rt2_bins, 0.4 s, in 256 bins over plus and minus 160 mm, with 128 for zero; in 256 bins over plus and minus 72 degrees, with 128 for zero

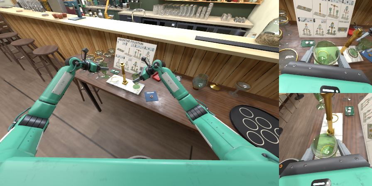R 708 41 121, 15 76 -63, 98 -20 -1, 70. L 766 287 182, 64 -57 -51, -66 -75 1, 69. Base. Camera 135 3 588, 67 1 -75, 1 -100 0

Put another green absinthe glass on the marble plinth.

0 128 130 126 128 128 128 117 128 128 128 128 128 128 117 128 128 128
